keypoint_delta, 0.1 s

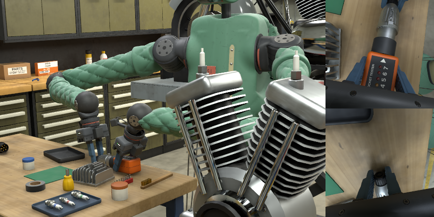R -252 499 1750, 16 97 -16, 70 0 71, 23. L -152 496 1652, -33 88 33, 70 0 71, 52. Camera 517, -1 18 98, 100 3 0

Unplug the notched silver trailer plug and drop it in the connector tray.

R487496512516499517483500484 L500500500493501493507500507
